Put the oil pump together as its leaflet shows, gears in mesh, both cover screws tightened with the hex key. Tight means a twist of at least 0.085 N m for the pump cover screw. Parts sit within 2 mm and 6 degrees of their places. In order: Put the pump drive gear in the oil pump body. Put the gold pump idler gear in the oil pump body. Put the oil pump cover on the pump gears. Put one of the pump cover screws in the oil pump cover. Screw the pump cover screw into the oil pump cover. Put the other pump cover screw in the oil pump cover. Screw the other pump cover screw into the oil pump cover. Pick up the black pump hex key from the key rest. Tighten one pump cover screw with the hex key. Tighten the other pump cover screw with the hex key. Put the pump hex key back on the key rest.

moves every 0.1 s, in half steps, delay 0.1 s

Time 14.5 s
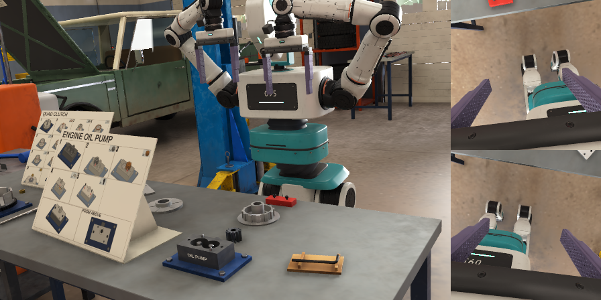C514 R490539663500600500418500557128e454495724 L545550627500600500418500557128e616500610

hold
B501500496
B505500487
B511500474
B516499461
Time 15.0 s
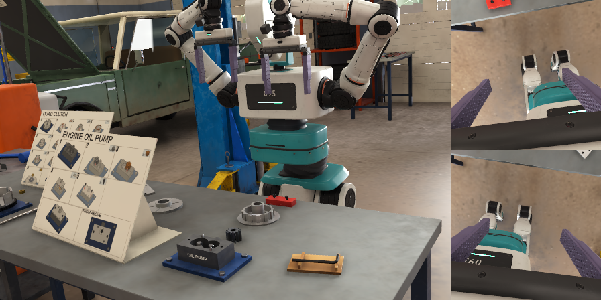C514 R489539664500600500419500559128e454495726 L543550627500600500419500559128e614500608

B520499450
R498500501 L498500501 B524499441
B527499434
B529498429
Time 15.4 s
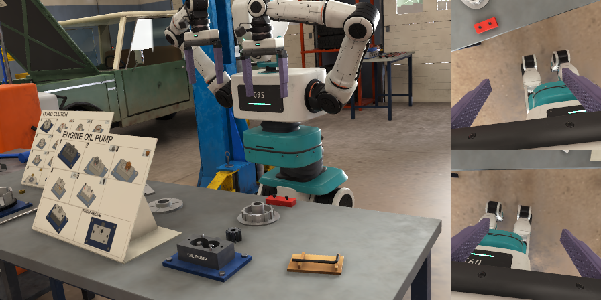C514 R477539668500600500430500571128e453495734 L524550622500600500430500571128e594500594

L498500499 B529498426
R499500502 B529498427
B528498430
B526498435
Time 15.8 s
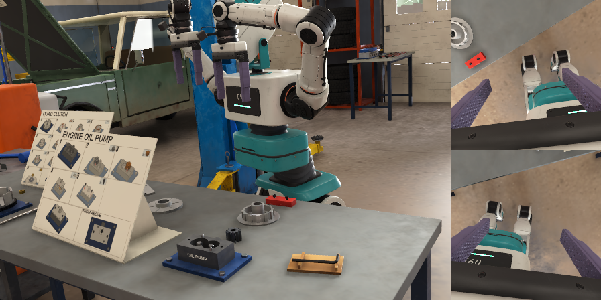C514 R462539676500600500448500585128e453495746 L498550622500600500448500585128e560500578

B523499442
B519499452
B515499463
B510500475
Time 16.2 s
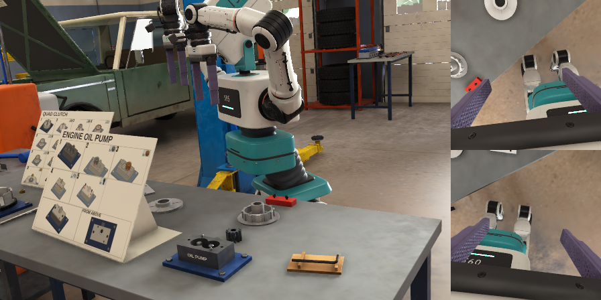C514 R453539685500600500463500593128e456495756 L479550625500600500463500593128e531500571

B504500488
R503500497 L504500499
L504500499
hold
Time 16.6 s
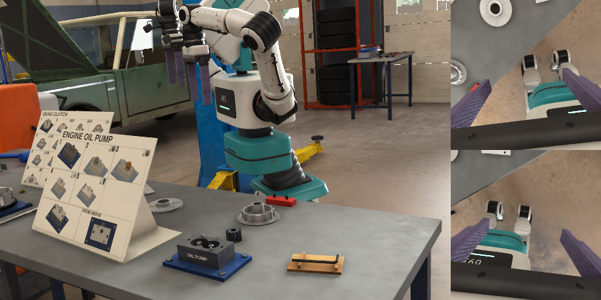C514 R452539687500600500466500594128e457495758 L476550626500600500466500594128e523500571

hold
hold
hold
L497512476500500500460
L492526448500500500460
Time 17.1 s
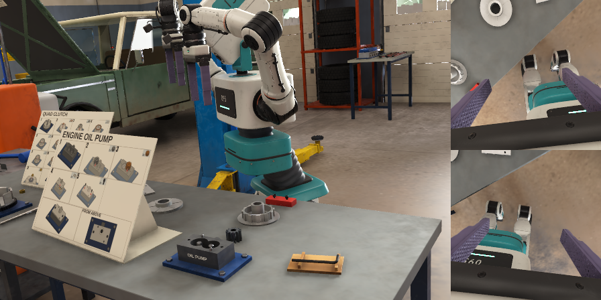C514 R452540686500600500466500594128e457495758 L476550626500600500466500594128e523500570

L488542419500500500460
L485552400e526556445
L486556392e531560449
L486556390498500499460e532562453
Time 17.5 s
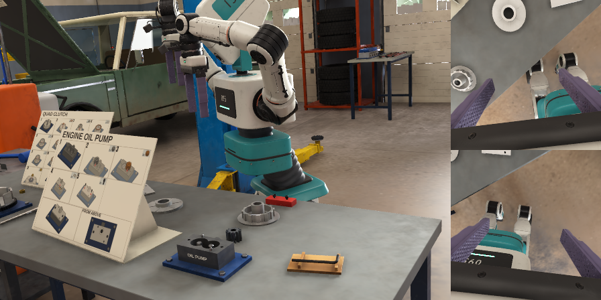C514 R451540686500600500466500594128e457495758 L473559609500600501466499594105e527510560

L489556388498496499472e533564459
L493556388498490501500e535564464
L501558390498472501500e540562470
L509558390498456501500e544558477
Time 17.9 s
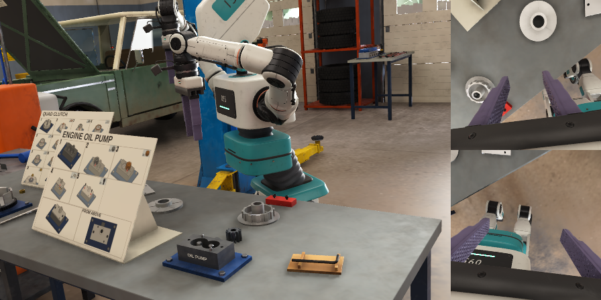C514 R451540686500600500466500594128e457495758 L470572585500600501463499593060e534525551

L519558391498448499500e547562480
L527556391498446499500e550562485
L537556394498446501500e555564491
L544556398498448501500
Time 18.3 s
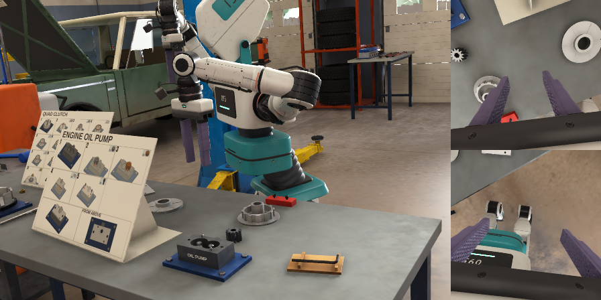C514 R451540686500600500466500594128e457495758 L474585561500600501432499573060e545539546

L548554399498448499500
L548554397498446499500
L550552398496446499500
L551548402496448499500
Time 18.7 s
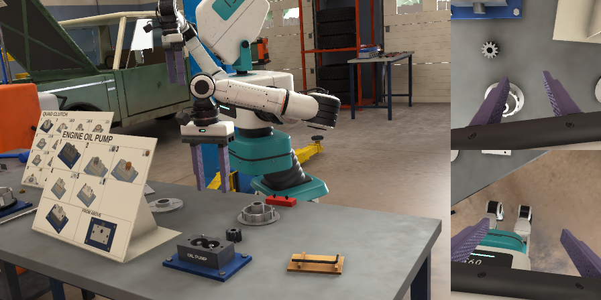C514 R451540686500600500466500594128e457495758 L484597539500600501409499541060e556553546

L541542424498458499500
L525534451498472499500
L511518476498484499500
L502506492
